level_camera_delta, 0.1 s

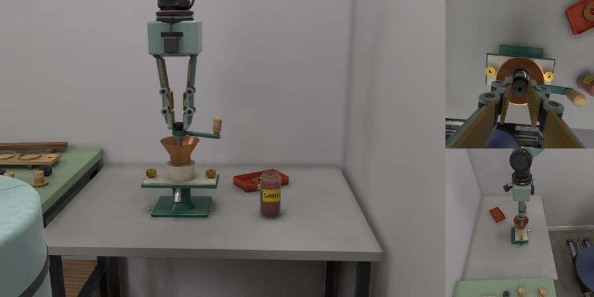R -114 268 1226, 0 100 0, 99 0 -12, 26. Base. Camera 512, 0 27 96, 100 1 0

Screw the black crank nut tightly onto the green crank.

R500500500500500500511 B500500500
